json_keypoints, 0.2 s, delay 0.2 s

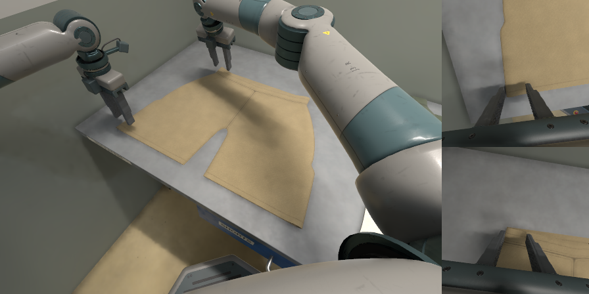R 874 -214 828, 23 -24 -94, -71 -70 0, 50. L 658 170 827, 0 0 -100, -73 -69 0, 50. Base. Head -14 53. Camera 129 -18 1286, 58 -15 -80, -25 -97 0
{"right": {"points": [845.5, -184.9, 940.9, 898.5, -189.3, 827.8, 848.9, -238.4, 828.0]}, "left": {"points": [658.1, 170.0, 947.0, 632.7, 145.7, 827.1, 683.2, 193.6, 826.9]}, "base": [0.0, 0.0, 0.000], "head": [-0.248, 0.921]}

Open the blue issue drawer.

{"right": {"points": [854.5, -190.7, 924.6, 905.9, -192.7, 810.7, 856.3, -241.9, 810.7]}, "left": {"points": [659.2, 170.1, 927.2, 633.6, 146.7, 807.2, 684.2, 194.4, 807.2]}, "head": [-0.246, 0.918]}
